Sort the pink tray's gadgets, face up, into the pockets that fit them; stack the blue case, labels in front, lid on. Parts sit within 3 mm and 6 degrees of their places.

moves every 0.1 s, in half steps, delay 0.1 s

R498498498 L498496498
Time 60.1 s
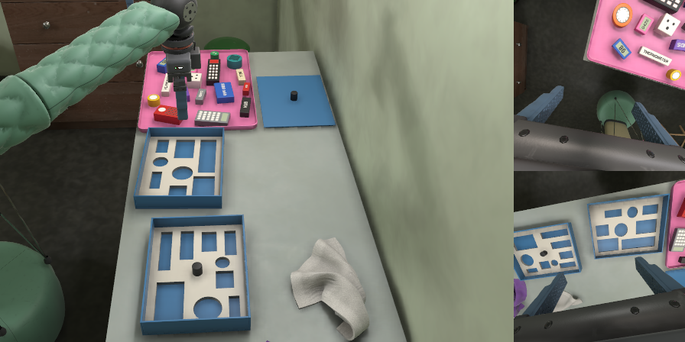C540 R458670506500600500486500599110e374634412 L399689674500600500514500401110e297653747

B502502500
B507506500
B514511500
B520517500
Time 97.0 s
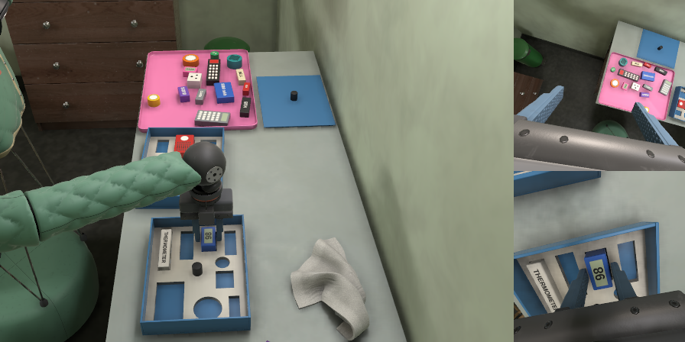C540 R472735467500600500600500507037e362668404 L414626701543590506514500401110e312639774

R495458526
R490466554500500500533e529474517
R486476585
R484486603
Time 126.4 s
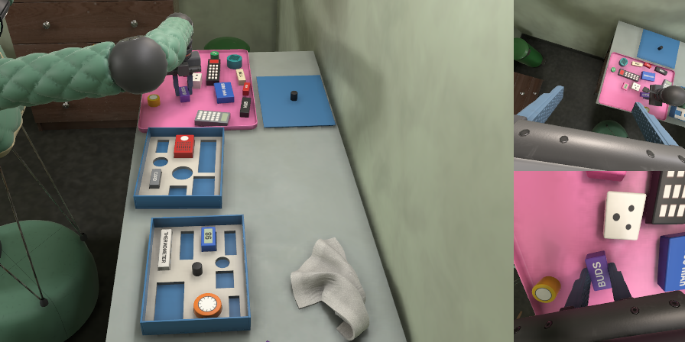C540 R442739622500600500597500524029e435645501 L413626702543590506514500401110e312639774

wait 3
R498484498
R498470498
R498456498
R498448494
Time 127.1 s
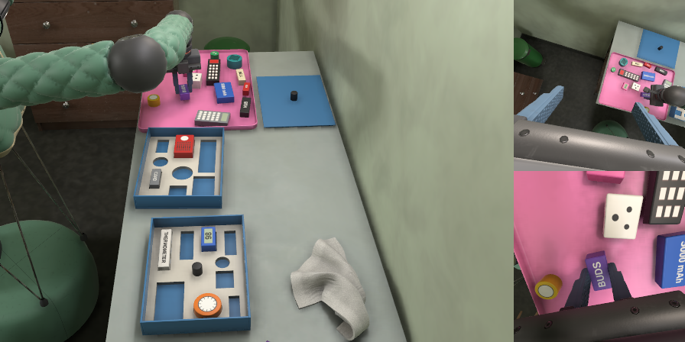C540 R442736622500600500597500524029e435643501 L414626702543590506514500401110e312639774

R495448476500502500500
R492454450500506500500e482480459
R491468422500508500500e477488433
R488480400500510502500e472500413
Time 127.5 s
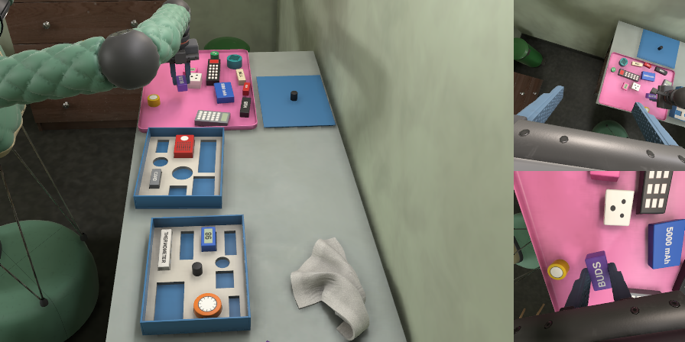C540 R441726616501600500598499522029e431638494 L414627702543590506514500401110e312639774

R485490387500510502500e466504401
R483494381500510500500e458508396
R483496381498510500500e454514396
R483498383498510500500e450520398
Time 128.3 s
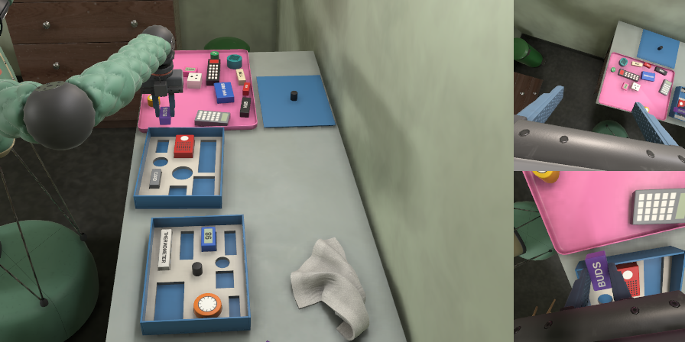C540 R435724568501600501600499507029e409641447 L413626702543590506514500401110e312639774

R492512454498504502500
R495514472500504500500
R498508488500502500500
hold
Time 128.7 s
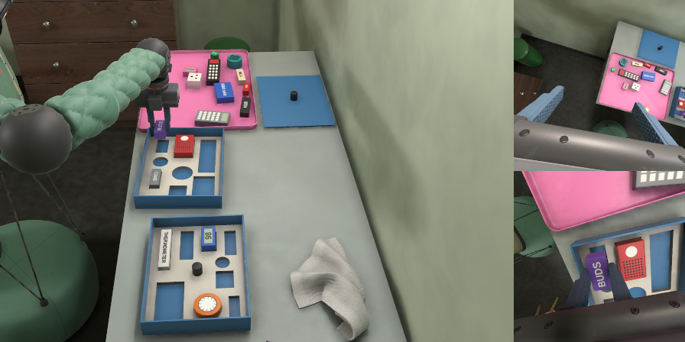C540 R434727557500600500600500503029e403645438 L413626702543590506514500401110e312639774

hold
R498508498
R498522496
R500528496e510510508
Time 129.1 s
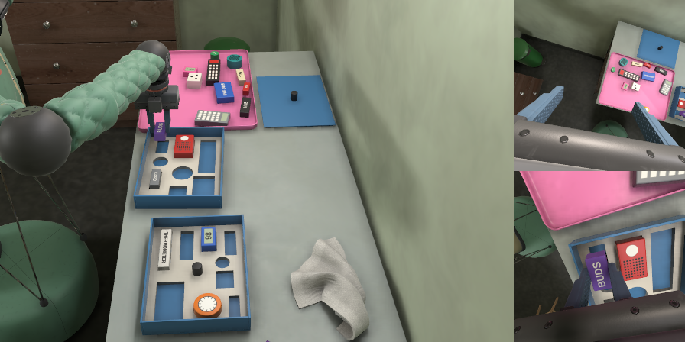C540 R434728557500600500600500503029e403646438 L413626702543590506514500401110e312639774

R500530498
R498526498
R498518498
R498514498
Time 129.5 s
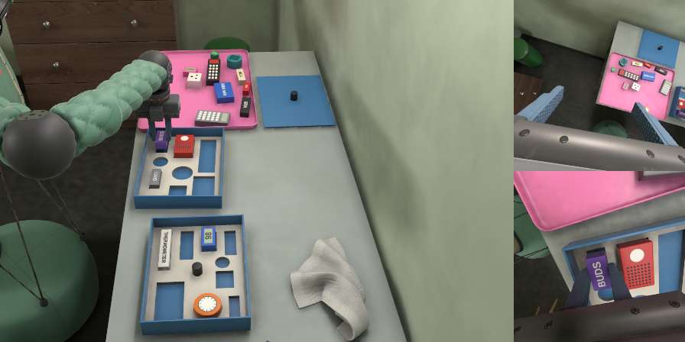C540 R434735557500600500600500503029e404648438 L414626702543590506514500401110e312639774

R498512498
R498512498
R498512498
R498508498
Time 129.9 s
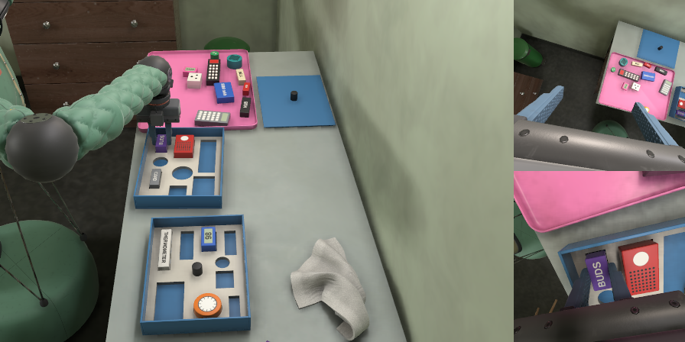C540 R434738557500600500600500503029e405650439 L413626702543590506514500401110e312639774

hold
hold
R498500498500500500510
R498500498500500500506
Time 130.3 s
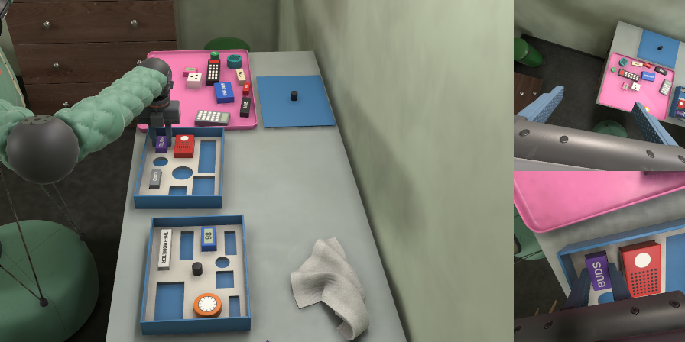C540 R434739557500600500600500503029e405650438 L413626702543590506514500401110e312639774

hold
hold
R498498498
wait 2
R498486498
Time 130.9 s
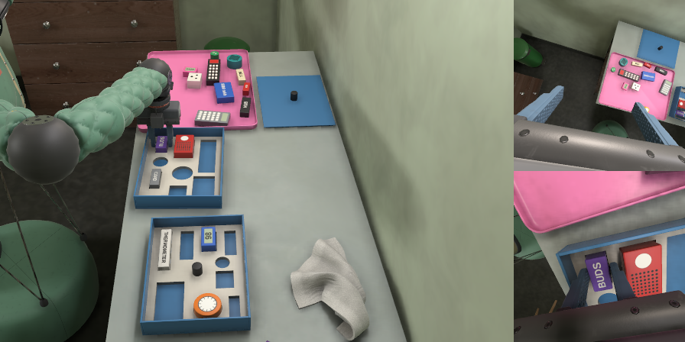C540 R434739557500600500600500503035e405651438 L413626702543590506514500401110e312639774

R498472498
R498462498e496480502
R500456502
R505454520
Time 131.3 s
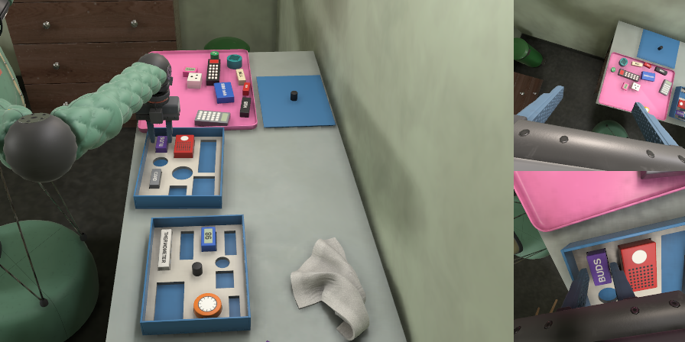C540 R434735557500600500600500503035e404648438 L414626702543590506514500401110e312639774

R508460544500500500509
R515472571
R520484591500498500500e564478595
R522490605e567476607
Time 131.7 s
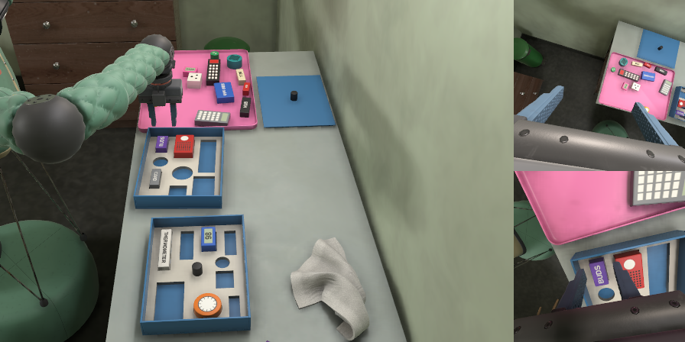C540 R436726566500600500600500503044e409643446 L413626701543590506514500401110e312639774

R523494611e565486613
R523496613e563496617
R525496615e557498620
R525498615502498498500e551502620
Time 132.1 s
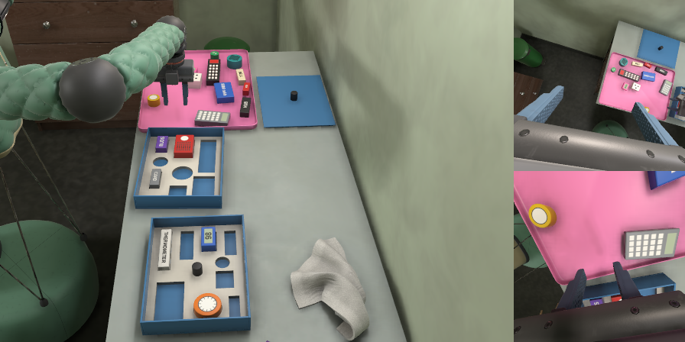C540 R442725591500600499600500504044e423638470 L414627702543590506514500401110e312639774

R523498615e545508620
R525496615e539510620
R525498615e533512621
R525498613502498500500e529518621
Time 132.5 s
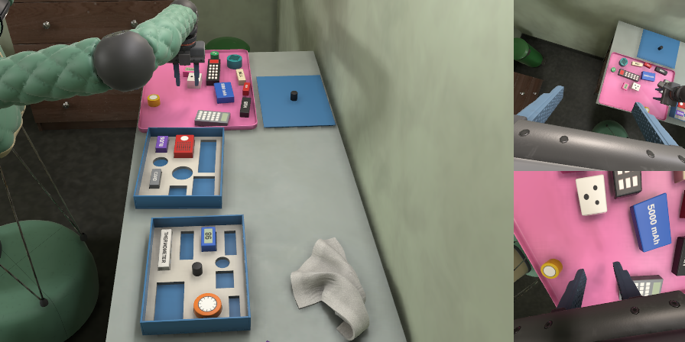C540 R447725617500600500600500505044e432638496 L414626702543590506514500401110e312639774

R525496613e523520621
R525496615
R525498617500498498500
R525496613
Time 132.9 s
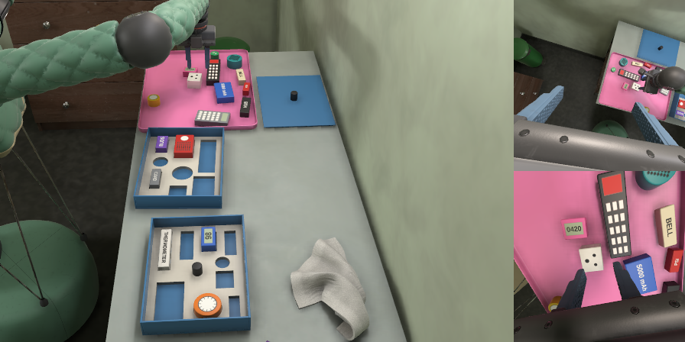C540 R453725643499600500600501506044e436640521 L413626702543590506514500401110e312639774

R523496613
R522500603e495526614
R522504595502498498500
R519506579
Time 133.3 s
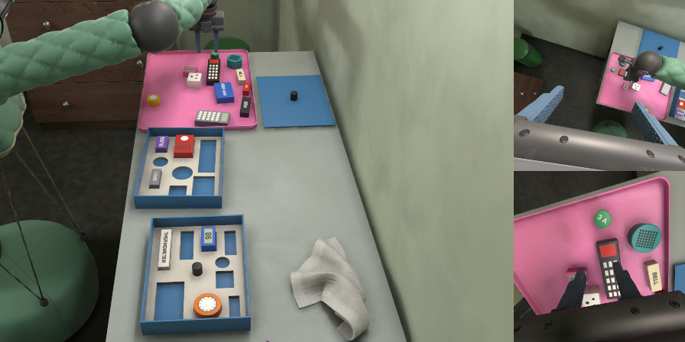C540 R458726668499600499600501506044e436644546 L414626702543590506514500401110e312639774

R515512561
R510516536
R505516516
R500508504
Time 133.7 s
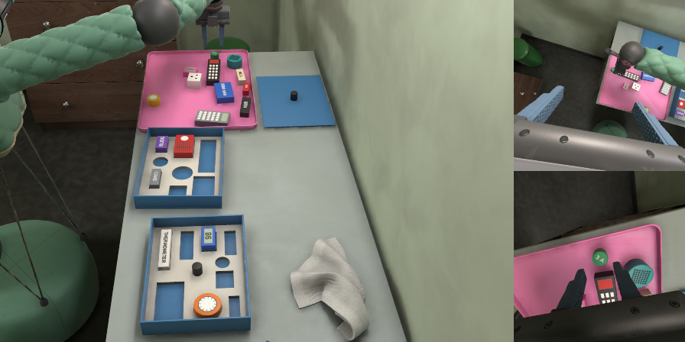C540 R462729683500600499600500507044e435649561 L414627702543590506514500401110e313638774

hold
hold
R500508498
R500522498
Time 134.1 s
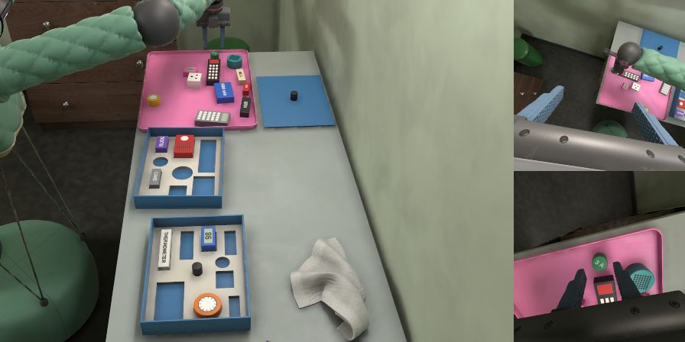C540 R462730684500600500600500507044e435650562 L413626702543590506514500401110e313638774

R500530498
R500526498
R498520498
R498510498
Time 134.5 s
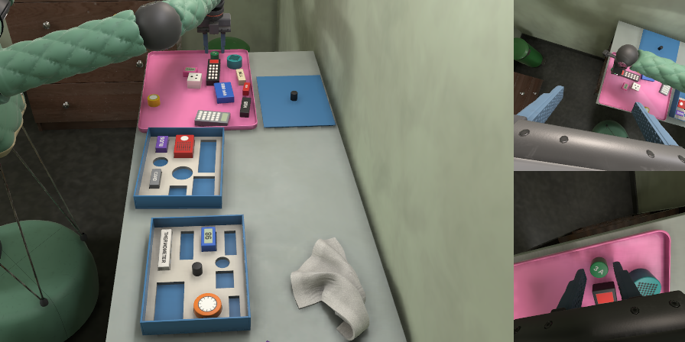C540 R462737684500600500600500507044e435654563 L414626702543590506514500401110e313639774

R498504498
hold
hold
R498496498500500500460
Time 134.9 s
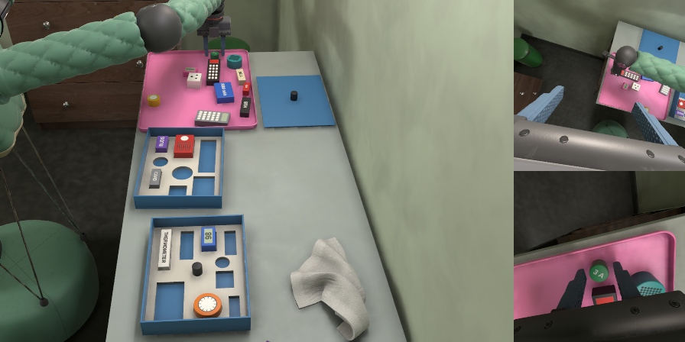C540 R462739684500600500600500507044e436655563 L413626702543590506514500401110e313639774

R498496498500500500460
R498496498500500500460
R498496496502500500472
hold
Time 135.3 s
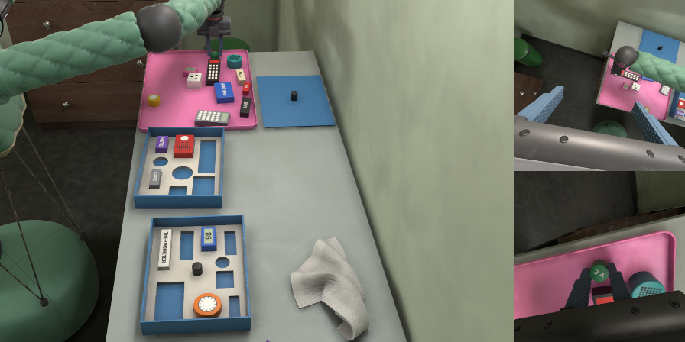C540 R462739684500600500600500507028e436655563 L413626702543590506514500401110e313639774

R498496498500500500500
hold
hold
hold
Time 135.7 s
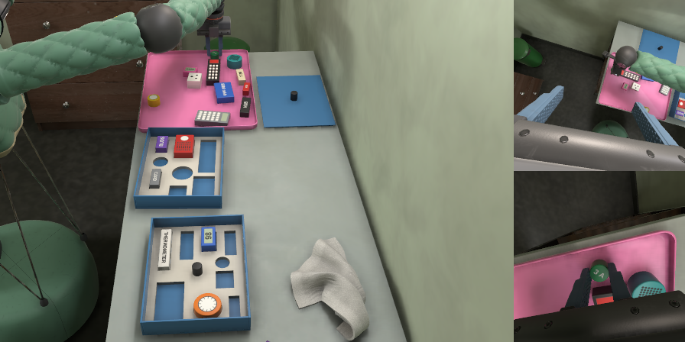C540 R462739684500600500600500507028e436655563 L413626702543590506514500401110e313639774

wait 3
R498484498
R498470498
R498456496
R500450492
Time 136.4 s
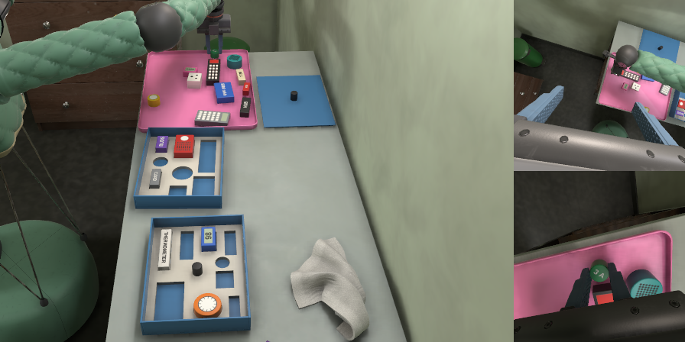C540 R462736684500600500600500507028e435653562 L414626702543590506514500401110e313639774

R501446472
R502452446
R506466412e509478432
R507480388
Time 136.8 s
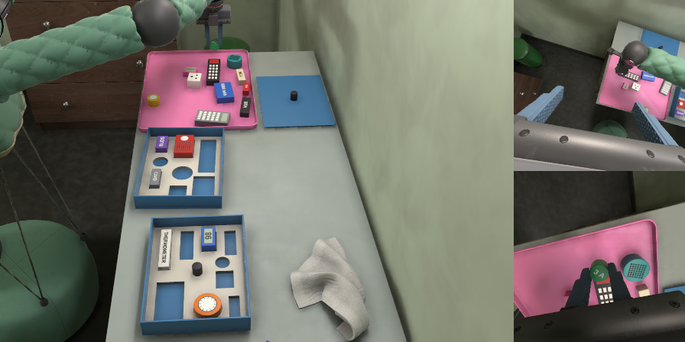C540 R463725678500600500600500507028e436647555 L413626702543590506514500401110e313638774

R509490374
R508496370
R509498370
R508498366e495498390
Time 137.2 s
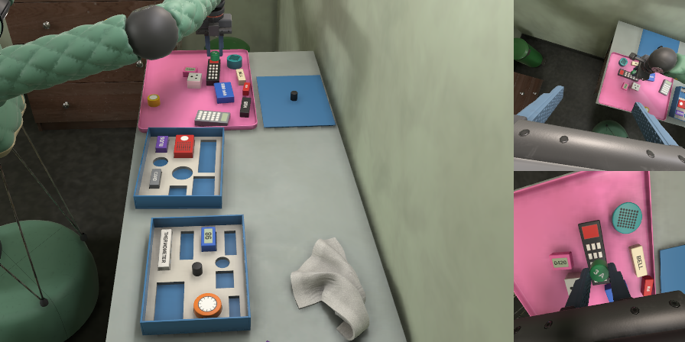C540 R465723652500600501600499507028e437643530 L413626701543590506514500401110e312639774

R508498368e490496394
R508496366
R510498365
R510500365
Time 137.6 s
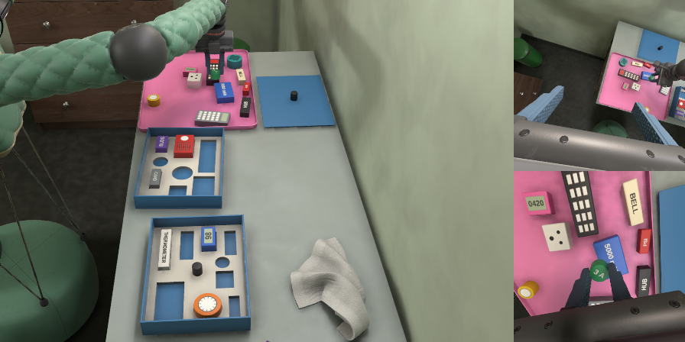C540 R467723624500600500600499507028e434641503 L413626702543590506514500401110e312639774

R510498365e472510395
R509496370e466506399
R509496370e462512400
R509498370e460518406
